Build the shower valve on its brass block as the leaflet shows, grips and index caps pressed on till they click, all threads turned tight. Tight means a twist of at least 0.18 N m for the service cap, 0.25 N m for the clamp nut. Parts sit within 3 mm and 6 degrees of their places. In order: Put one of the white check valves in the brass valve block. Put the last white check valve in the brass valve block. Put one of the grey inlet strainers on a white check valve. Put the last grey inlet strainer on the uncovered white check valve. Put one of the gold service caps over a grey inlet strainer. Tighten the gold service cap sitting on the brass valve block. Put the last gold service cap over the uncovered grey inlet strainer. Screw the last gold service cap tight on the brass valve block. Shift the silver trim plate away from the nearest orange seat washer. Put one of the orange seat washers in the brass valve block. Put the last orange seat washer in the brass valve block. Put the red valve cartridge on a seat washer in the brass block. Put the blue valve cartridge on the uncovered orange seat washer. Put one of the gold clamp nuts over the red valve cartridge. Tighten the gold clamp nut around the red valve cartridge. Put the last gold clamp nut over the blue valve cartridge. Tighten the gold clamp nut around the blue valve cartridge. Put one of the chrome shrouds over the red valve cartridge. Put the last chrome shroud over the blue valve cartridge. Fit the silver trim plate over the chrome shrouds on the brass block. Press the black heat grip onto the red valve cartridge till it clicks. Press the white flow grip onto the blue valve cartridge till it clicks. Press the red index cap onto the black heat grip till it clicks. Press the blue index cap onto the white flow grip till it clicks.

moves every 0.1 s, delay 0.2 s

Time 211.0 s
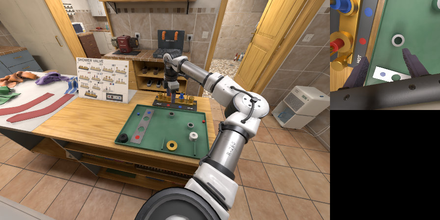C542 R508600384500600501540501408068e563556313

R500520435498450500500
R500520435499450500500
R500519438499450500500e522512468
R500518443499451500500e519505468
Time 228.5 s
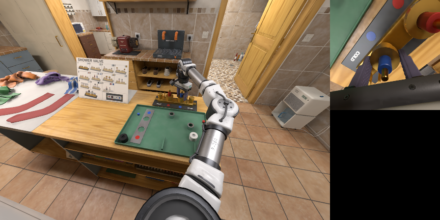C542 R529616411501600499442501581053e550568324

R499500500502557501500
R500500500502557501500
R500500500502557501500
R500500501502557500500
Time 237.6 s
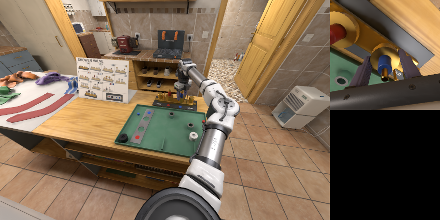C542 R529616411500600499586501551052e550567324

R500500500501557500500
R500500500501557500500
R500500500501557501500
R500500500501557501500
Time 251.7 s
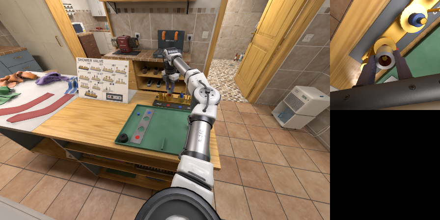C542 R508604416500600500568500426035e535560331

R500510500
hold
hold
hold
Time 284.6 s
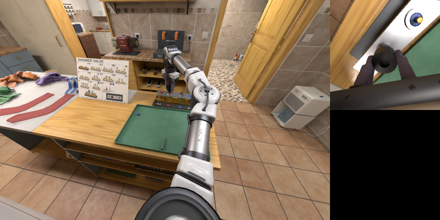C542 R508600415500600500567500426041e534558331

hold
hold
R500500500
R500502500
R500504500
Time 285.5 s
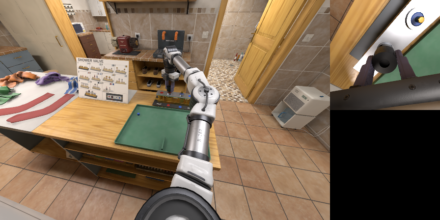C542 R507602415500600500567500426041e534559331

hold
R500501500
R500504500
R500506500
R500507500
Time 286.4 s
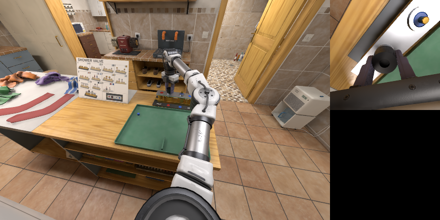C542 R507605416500600500567500426041e535560331

R500512500
R500513500
R500511499
R500508499
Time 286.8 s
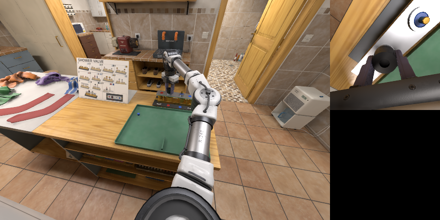C542 R507605416499600501567501426041e536561331

R500503499
R500500499
R500497499
R500496499
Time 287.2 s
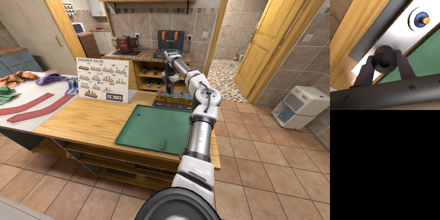C542 R507605416499600501567502426041e536561330

hold
hold
R500496499499500499515
hold
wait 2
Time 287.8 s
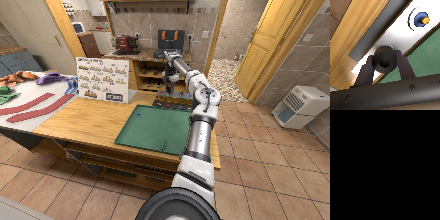C542 R507605415499600501567501426041e536560330

hold
R501502500499500500500
hold
R500501500
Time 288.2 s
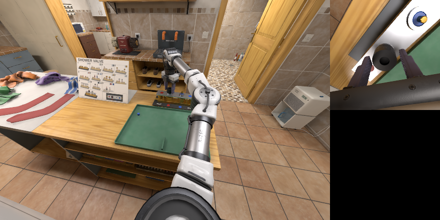C542 R507604415500600500567500426056e535560331

hold
hold
hold
R500488500
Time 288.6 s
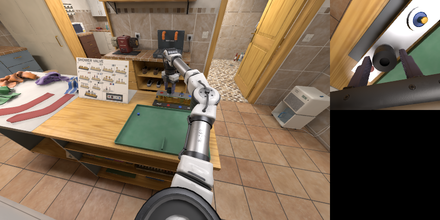C542 R507604415500600500567500426056e535560331

R501476498
R504469488
R509470475
R517482459
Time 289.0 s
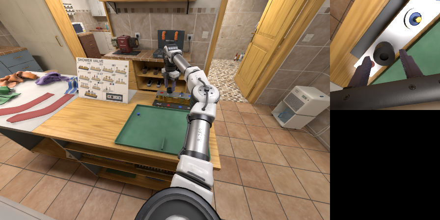C542 R508598415500600500567500426056e534558331

R522498446
R525511439499499500500
R524518438
R524522438499499501500e552513454
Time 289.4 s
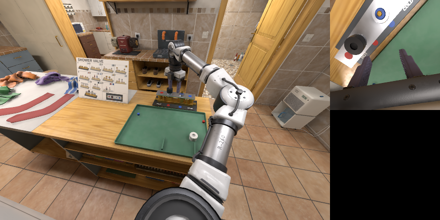C542 R515592396500600501567500426056e552553320

R524524438
R525524438
R524524438498499500500
R522523441
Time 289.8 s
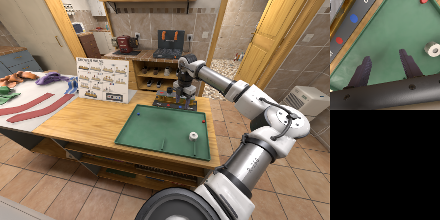C542 R525601370500600501568501427056e574557300

R521522446
R518520455499499501500
R514518464e514515463
R509515475e509514475
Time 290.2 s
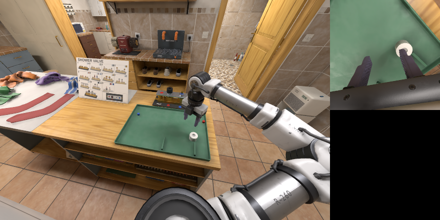C542 R534610347500600500569500428056e587562278

R506512485
R503507493
hold
hold
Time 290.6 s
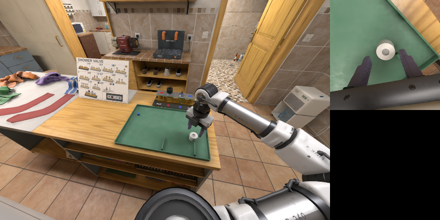C542 R538616337500600500570500428056e591567266

R500500500
R500501500
R499507500
R499514500
R499518500
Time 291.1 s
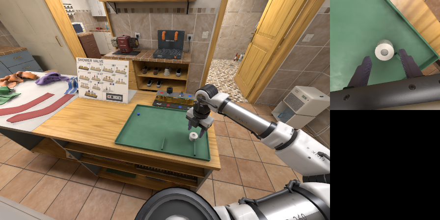C542 R538616337500600500570500428056e591567265

R500518500
R500515500
R500511500
R500506499
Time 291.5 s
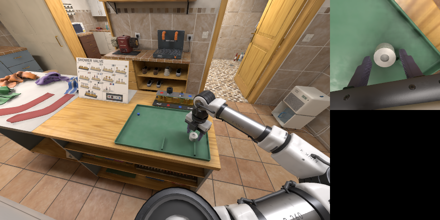C542 R538624337500600499570500428056e592570265

hold
R500500500
hold
R500500501500500500460
R500500500500500500460
R500500500500500500460
hold
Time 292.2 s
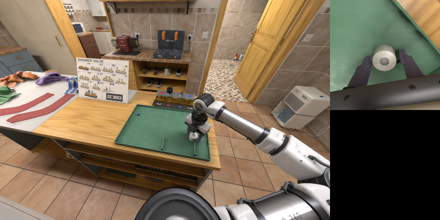C542 R538626337500600500570500428056e592572265

R500500500500500500460
R500500500500500500490
R500499501500500500490
R499492505500500500490
R498484512
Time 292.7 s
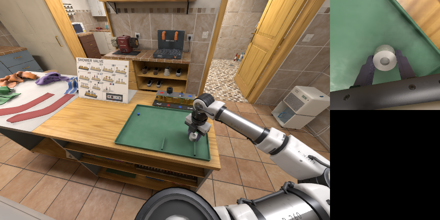C542 R538626337500600500570500428041e592572265

R497479524
R496477537
R494475549
R493474557
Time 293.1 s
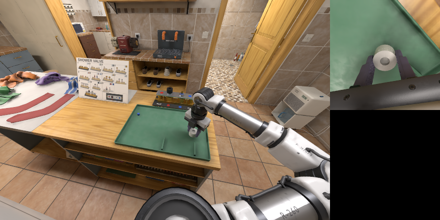C542 R537620343500600499570500428041e590569270

R492473560
R492474561e470488549
R492474562e466490548
R493475562502500499500e462491547
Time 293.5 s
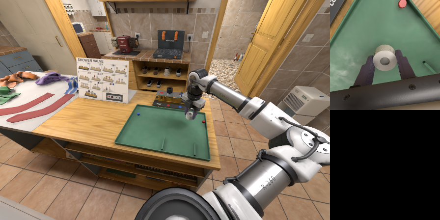C542 R534609365499600498570499428041e582562290

R493477560e458491545
R494480558e454491542
R494485551
R495491543
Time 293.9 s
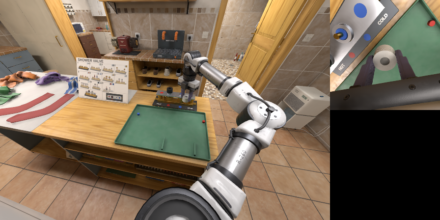C542 R531599391499600499570500428041e566558310

R498499530
R499506518
R501507508
hold
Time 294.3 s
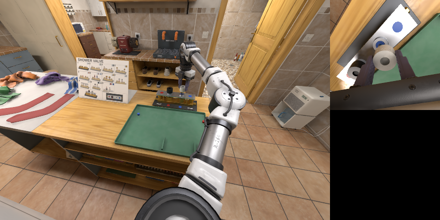C542 R529595409499600499570500428041e548556323

hold
hold
R499502500
R499504500
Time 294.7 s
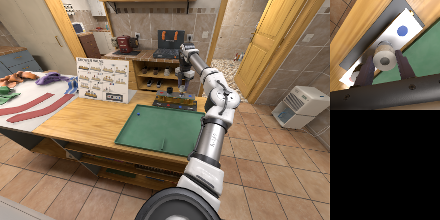C542 R529597411500600500570500428041e546557324

R500505500
R500506500
R500509500
R500511500
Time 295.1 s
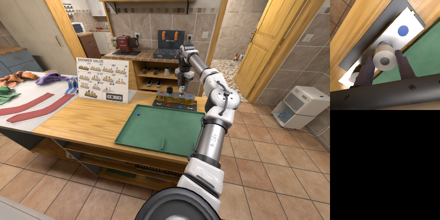C542 R529598411500600500570500428041e547558324

R500510500
R500507500
R500506500
R500508500
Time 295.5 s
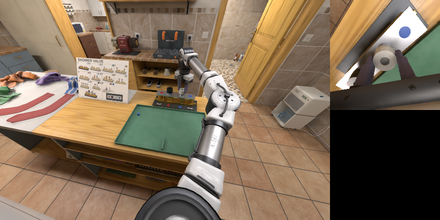C542 R528602411500600500570500428041e548560324

R500511500
R500513500
R500513500
hold
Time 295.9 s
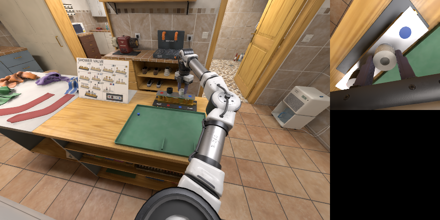C542 R529603411500600501570501428041e548561325

R500509500
R500504500
R500501500
R500498499
R500497499
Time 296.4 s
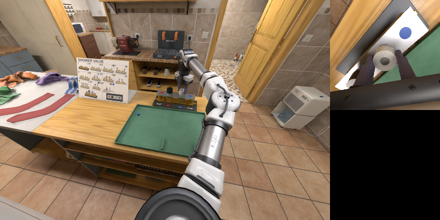C542 R529603411500600500570500428041e548560325

hold
hold
R500497499500500500510
hold
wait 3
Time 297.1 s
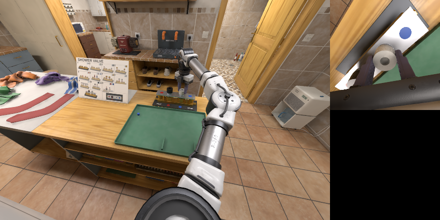C542 R529603411500600500570500428041e548560324

hold
hold
hold
hold
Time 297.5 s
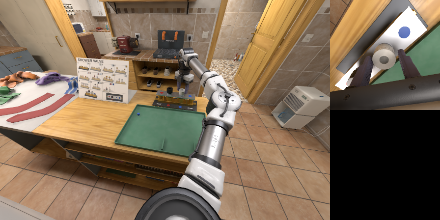C542 R529602411500600500570500428051e548560324

hold
R500489500500508500500
R501478498500515500500
R509476486500518500500
R519485471500519501500
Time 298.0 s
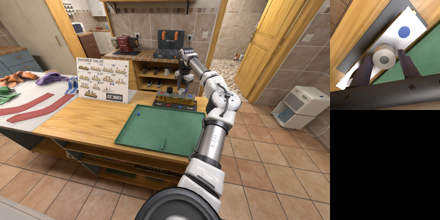C542 R529601411500600500567500425051e548559324

R529503459500520501500
R533520451499519500500
R534531448499519500500
R533534449499519501500
